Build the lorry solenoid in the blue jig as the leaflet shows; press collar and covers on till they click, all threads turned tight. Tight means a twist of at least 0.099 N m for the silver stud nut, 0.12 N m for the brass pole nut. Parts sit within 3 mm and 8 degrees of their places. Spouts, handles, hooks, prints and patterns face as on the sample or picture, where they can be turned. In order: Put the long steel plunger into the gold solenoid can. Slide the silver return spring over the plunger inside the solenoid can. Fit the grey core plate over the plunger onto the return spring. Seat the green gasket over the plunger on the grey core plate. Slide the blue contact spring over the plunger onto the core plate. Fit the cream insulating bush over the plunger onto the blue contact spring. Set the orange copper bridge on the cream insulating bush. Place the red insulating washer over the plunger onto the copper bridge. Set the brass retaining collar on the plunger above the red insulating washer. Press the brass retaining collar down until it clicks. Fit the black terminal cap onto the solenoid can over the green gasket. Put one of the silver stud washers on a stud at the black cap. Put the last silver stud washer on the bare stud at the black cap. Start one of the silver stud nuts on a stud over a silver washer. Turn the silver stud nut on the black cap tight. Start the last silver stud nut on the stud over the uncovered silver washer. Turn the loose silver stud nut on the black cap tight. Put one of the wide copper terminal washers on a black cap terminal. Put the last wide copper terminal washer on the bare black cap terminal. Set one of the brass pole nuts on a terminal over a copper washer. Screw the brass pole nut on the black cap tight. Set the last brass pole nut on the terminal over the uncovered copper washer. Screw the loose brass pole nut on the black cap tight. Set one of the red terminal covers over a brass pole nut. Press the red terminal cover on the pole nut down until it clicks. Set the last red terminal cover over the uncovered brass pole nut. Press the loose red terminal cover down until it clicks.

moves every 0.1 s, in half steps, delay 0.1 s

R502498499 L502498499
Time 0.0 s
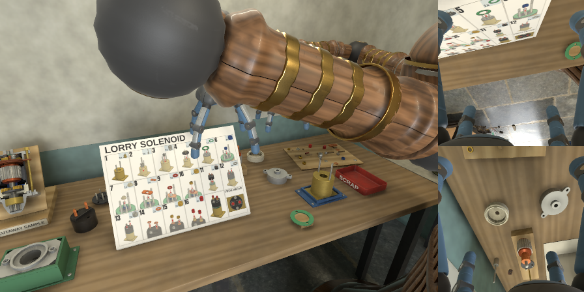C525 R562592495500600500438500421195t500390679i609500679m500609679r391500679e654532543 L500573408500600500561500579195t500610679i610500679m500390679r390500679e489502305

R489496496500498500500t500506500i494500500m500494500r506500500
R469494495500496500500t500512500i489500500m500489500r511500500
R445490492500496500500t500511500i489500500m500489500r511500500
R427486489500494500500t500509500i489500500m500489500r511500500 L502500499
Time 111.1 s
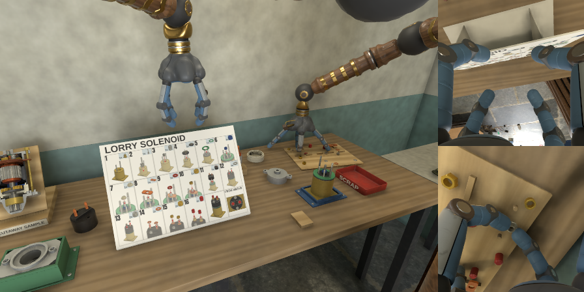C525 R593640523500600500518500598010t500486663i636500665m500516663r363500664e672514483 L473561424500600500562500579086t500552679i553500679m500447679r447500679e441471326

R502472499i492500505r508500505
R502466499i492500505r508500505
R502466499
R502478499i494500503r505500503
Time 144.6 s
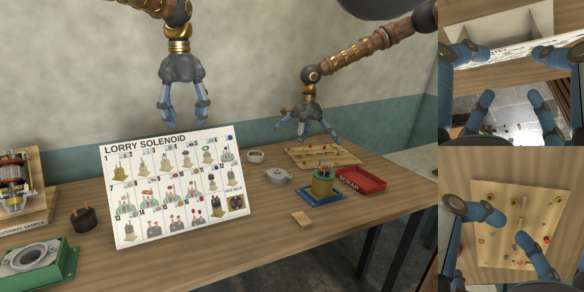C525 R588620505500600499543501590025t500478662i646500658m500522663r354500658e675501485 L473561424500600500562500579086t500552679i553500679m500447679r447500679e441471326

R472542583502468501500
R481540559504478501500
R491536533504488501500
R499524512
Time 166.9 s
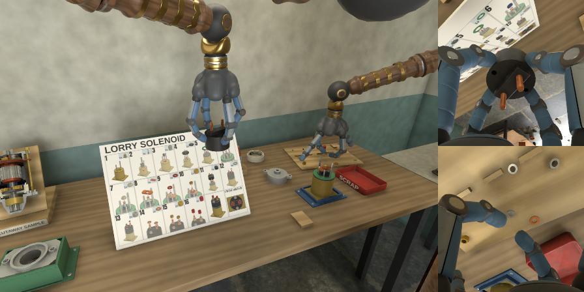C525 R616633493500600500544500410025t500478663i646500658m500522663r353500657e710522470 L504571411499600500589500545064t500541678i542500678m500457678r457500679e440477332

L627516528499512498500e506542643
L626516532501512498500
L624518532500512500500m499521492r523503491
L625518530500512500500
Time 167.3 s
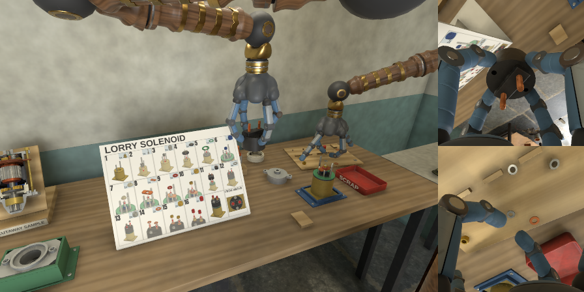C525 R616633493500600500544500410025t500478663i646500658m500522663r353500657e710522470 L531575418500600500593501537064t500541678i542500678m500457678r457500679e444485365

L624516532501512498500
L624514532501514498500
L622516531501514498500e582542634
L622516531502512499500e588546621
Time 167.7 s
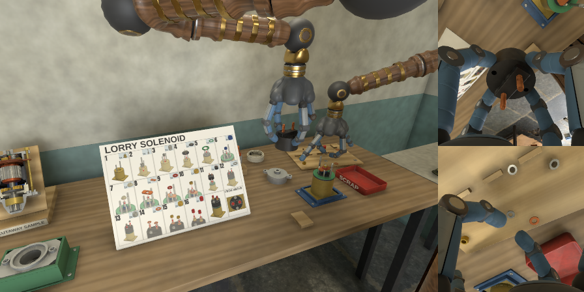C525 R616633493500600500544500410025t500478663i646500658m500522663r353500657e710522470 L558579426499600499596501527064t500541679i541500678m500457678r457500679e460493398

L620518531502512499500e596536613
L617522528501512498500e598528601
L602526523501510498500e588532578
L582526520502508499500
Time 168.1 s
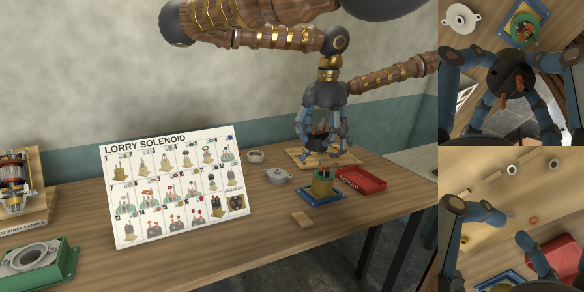C525 R617633493500600500544500410025t500478663i646500658m500522663r353500657e711522470 L583585433499600499598501519064t500541679i541500678m500457678r457500679e481500420

L547528511502506499500
L518528503
R497498497 L500516500
L496504499
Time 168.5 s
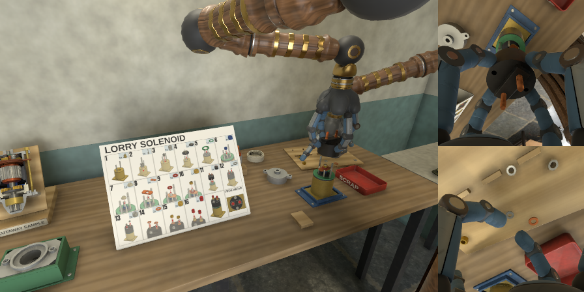C525 R616633493500600500544500410025t500478663i646500658m500522663r353500657e710522470 L590590434499600500599501516064t500541679i541500678m500457678r457500679e488504425

hold
hold
hold
hold
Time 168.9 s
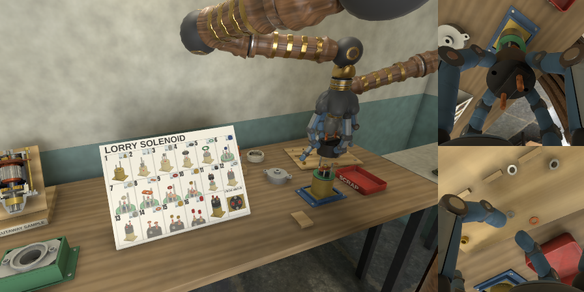C525 R617633493500600500544500410025t500478663i646500658m500522663r353500657e711522470 L590590435500600500599500517064t500541679i541500678m500457678r457500679e488504425

hold
L495498496
Li480501492m501521492r523501491
hold
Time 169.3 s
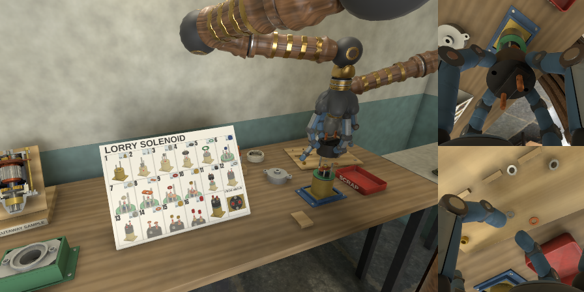C525 R616633493500600500544500410025t500478663i646500658m500522663r353500657e711522470 L589590435500600500599500517064t500541679i541500678m500457678r457500679e487504424

hold
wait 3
L499500496
L499504496
L501508496
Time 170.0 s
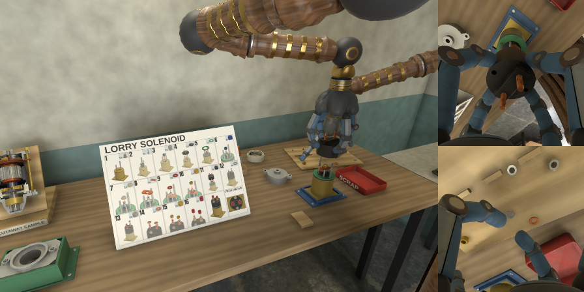C525 R616633493500600500544500410025t500478663i646500658m500522663r353500657e711522470 L589591434500600500599500517064t500541679i542500678m500457678r457500679e487505424

L501510498
L499510498
L499508498
L499508498
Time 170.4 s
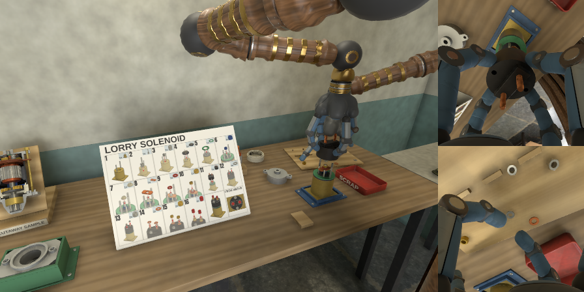C525 R616633493500600500544500410025t500478663i646500658m500522663r353500657e711522470 L589593434500600500599500517064t500541679i542500678m500457678r457500679e488506424

L499508498
L499508498
L499506496
L499504496
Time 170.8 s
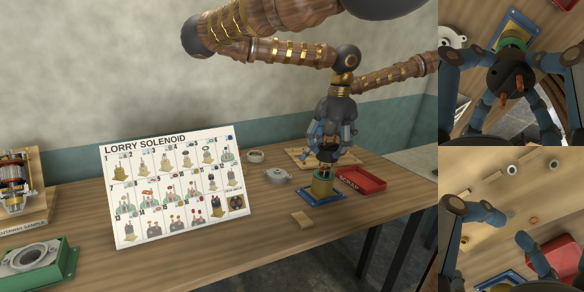C525 R616633493500600500544500410025t500478663i646500658m500522663r353500657e711522470 L589596435500600500599500517064t500541679i542500678m500457678r457500679e488507424

L499502498t500485495m499521492r523503491
L499502498
L499504498
L499504498
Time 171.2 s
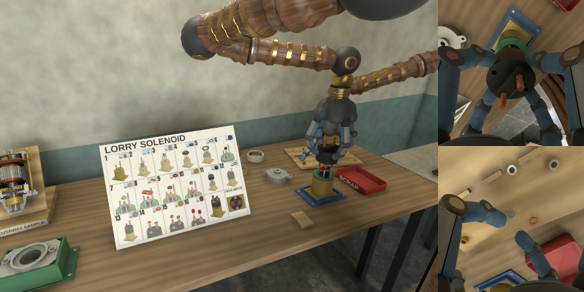C525 R616633493500600500544500410025t500478663i646500658m500522663r353500657e711522470 L589597434500600500599500517065t500542679i541500678m500457678r457501679e488508424

L499506498
L499508498
L499510498
L499510496
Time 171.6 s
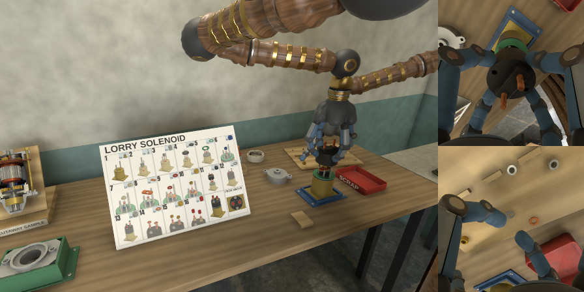C525 R616633493500600500544500410025t500478663i646500658m500522663r353500657e711522470 L589599435500600500599500517065t500542679i541500678m500458678r457501679e488509424

L499508496
L499508498
L499510498
L499510498
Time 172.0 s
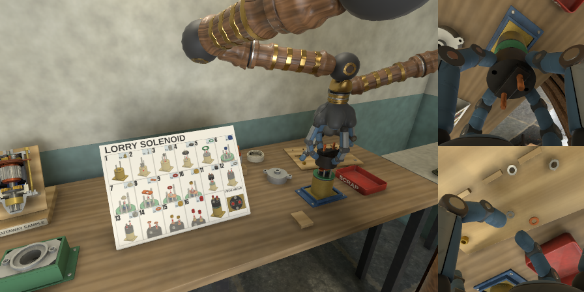C525 R616633493500600500544500410025t500478663i646500658m500522663r353500657e711522470 L589601434500600500599500517065t500542679i542500678m500458678r457501679e488510424

L499508498
L499508498
L499508498
L499510498
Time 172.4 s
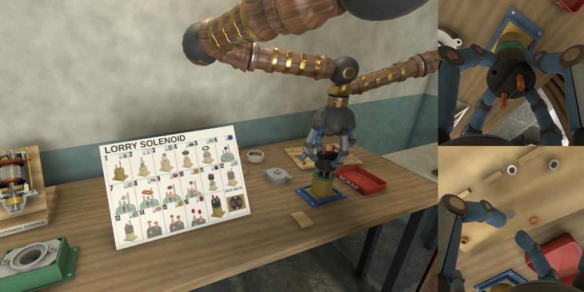C525 R616633493500600500544500410025t500478663i646500658m500522663r353500657e710522470 L589604434500600500599500517065t500542679i541500678m500458678r457501679e489512424

L499510498
L499508496
L499508498
L499510498m500519492r523501490
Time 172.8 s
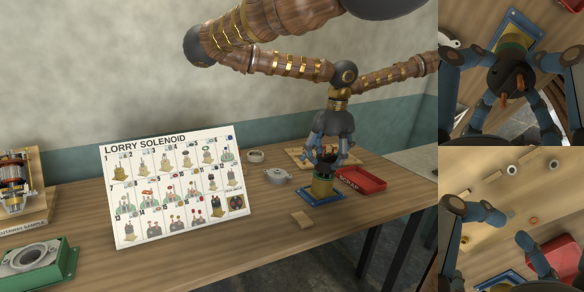C525 R616633493500600500544500410025t500478663i646500658m500522663r353500657e710522470 L589606434500600500599500517065t500542679i542500678m500458678r457501679e489513423

L499510498
L499508498
L499508498
L499510498
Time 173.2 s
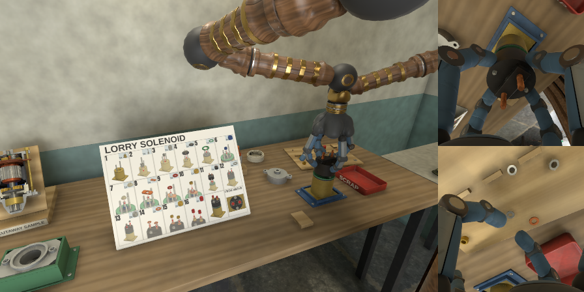C525 R616633493500600500544500410025t500478663i646500658m500522663r353500657e710522470 L589609434500600500599500517064t500542679i542500678m500458678r457501678e489514423

L499510496
L499506496
L499500498
hold
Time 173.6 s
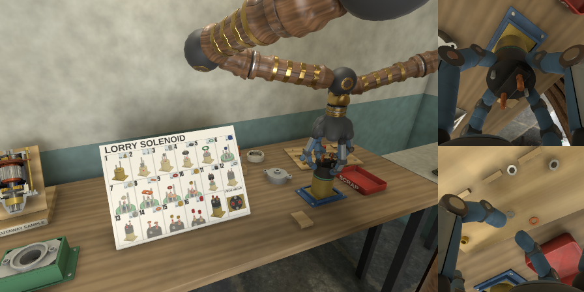C525 R616633493500600500544500410025t500478663i646500658m500522663r353500657e710522470 L589611434500600500599500517064t500542679i542500678m500457678r457500678e489515423

hold
L499500498t500492497i489500497m500510497r512501496
Lt500501500i499500500m500501500r501500500
Li501500500m500499500r499500500
Lt500502500i502500500m500499500r499500500
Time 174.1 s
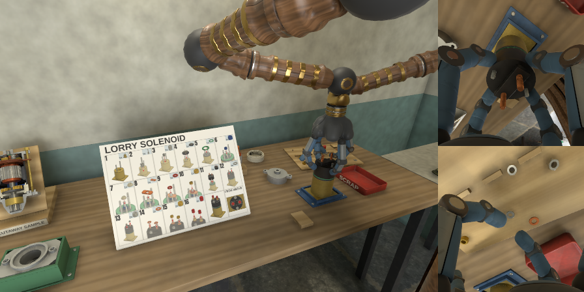C525 R616633493500600500544500410025t500478663i646500658m500522663r353500657e710522470 L589611434500600500599500517068t500543679i543500679m500456678r455500679e489515423

Lt500502500i502500500m500498500r498500500
Lt500503500i502500500m500498500r498500500
Lt500508500i507500500m500492500r492500500
Lr494500500
Lm500496500
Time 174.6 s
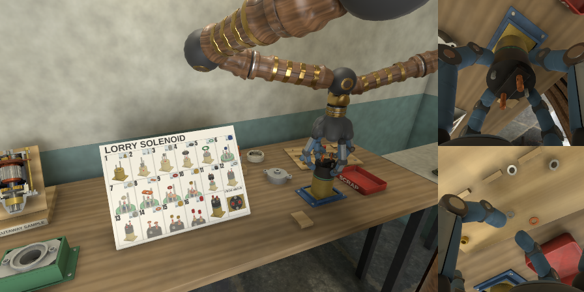C525 R616633493500600500544500410025t500478663i646500658m500522663r353500657e710522470 L589611434500600500599500517081t500551679i549500679m500450678r450500679e490515423

hold
L499490498i501500500e497502497
L499474498i501500500
L499454498t500499500
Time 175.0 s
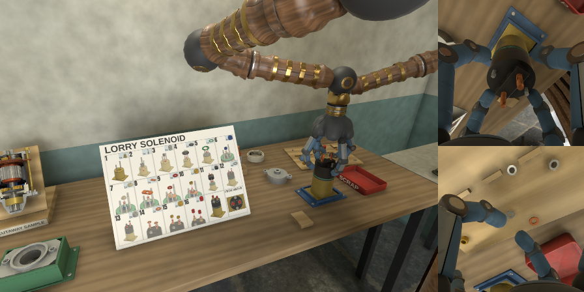C525 R616633493500600500544500410025t500478663i646500658m500522663r353500657e711522470 L589608434500600500599500517084t500552679i551500679m500449678r448500679e489515423

L499434498
L491416495
L471404492
L444412484
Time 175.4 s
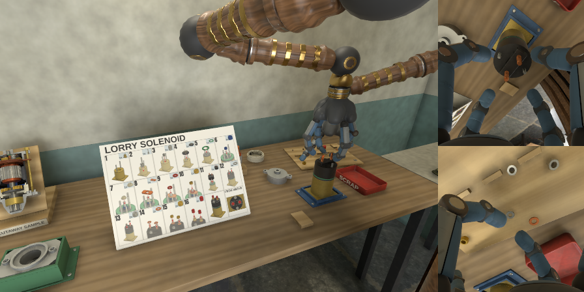C525 R617633493500600500544500410025t500478663i646500658m500522663r353500657e711522470 L587591434500600501599500517083t500551679i552500679m500449678r448500679e485504423

L411432476e416452436
L391452473e401464411
L384466470e402460399
L382474470e411458391
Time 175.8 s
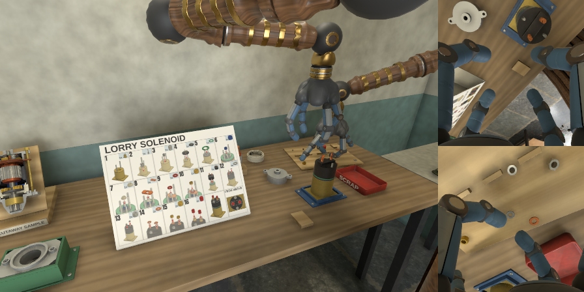C525 R616633493500600500544500410025t500478663i646500658m500522663r353500657e710522470 L565579429501600501599499516083t500551679i552500679m500449678r448500679e465494405

L384476470e414464379
L383476472
L384476470
L383476474
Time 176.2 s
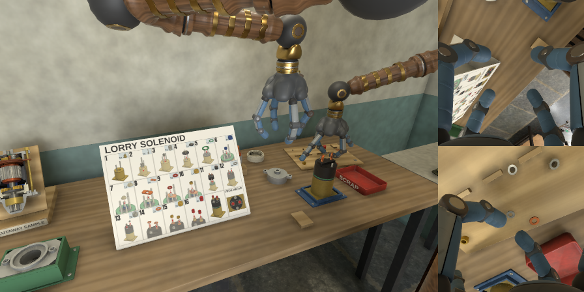C525 R616633493500600500544500410025t500478663i646500658m500522663r353500657e711522470 L540574423501600501599499516083t500551679i552500679m500449678r448500679e448485376

L383476479
L384476485
L382476489e483470387
L384476498e491478402
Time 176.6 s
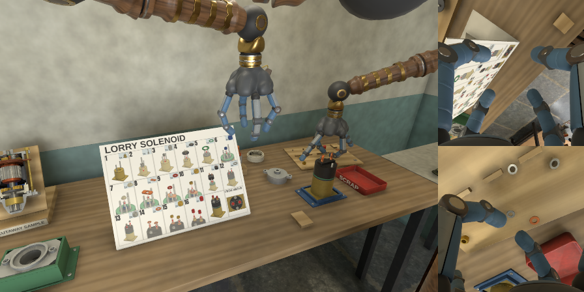C525 R616633493500600500544500410025t500478663i646500658m500522663r353500657e710522470 L514569419501600500599499516083t500551679i552500679m500449678r448500679e441477347

L386476506
L397480510
L413482514
L433486514499500502500
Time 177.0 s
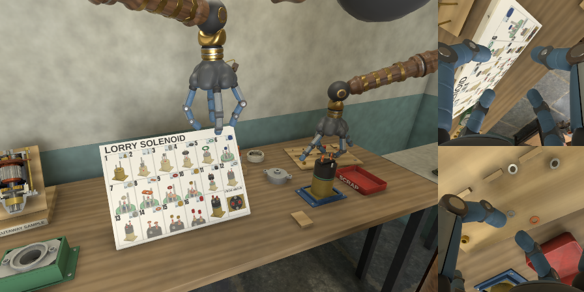C525 R616633493500600500543500410025t500478663i646500658m500522663r353500657e710523470 L491565422501600500599499516083t500551679i552500679m500449678r448500679e441473332

L454490509
L476492505
L491496502
hold
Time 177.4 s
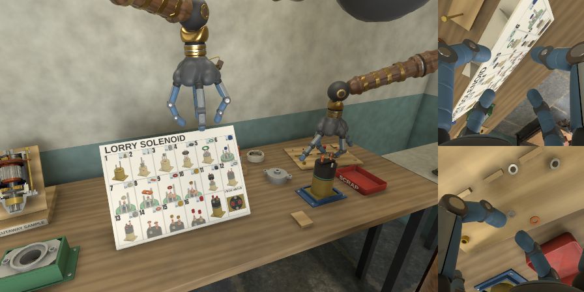C525 R616633493500600500544500410025t500478663i646500658m500522663r353500657e710523470 L483563423500600500599500516083t500551679i552500679m500449678r448500679e441472330

hold
hold
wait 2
L507498498
hold
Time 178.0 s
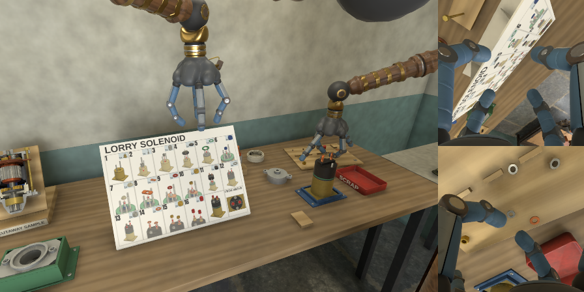C525 R616633493500600500544500410025t500478663i646500658m500522663r353500657e710523470 L484564423500600500599500516083t500551679i552500679m500449678r448500679e441472330

L504498499
hold
hold
R502510499
R502522501
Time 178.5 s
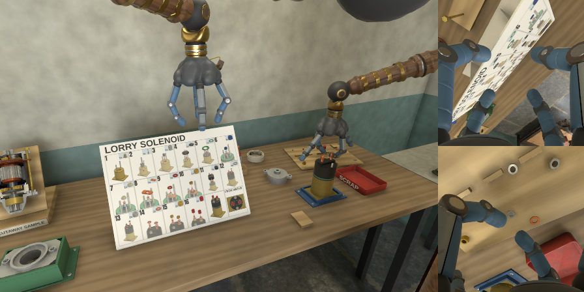C525 R616634493500600500544500410025t500478663i646500658m500522663r353500657e710523470 L484564424500600500599500516083t500551679i552500679m500449678r448500679e441472331

R502530501
R502530499
R502524499
R502514499
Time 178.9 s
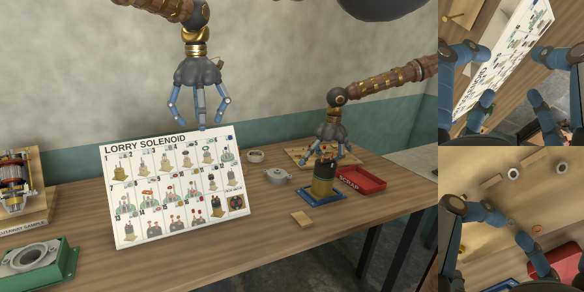C525 R616640493500600500543500410025t500478663i646500658m500522663r353500657e709526470 L484564424500600500599500516083t500551679i552500679m500449678r448500679e441472331

R502508499
R502504499
hold
Rt500503500m500497500
Rt500505500m500495500
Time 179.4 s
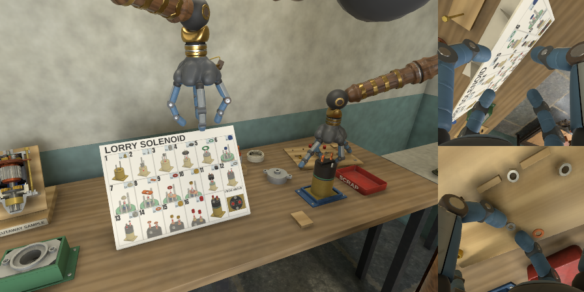C525 R616641493500600500544500410024t500478663i646500658m500522663r353500657e709527469 L484564423500600500599500516083t500551679i552500679m500449678r448500679e441472331

hold
Rt500505500m500495500
Rt500505500m500495500
Rm500495500
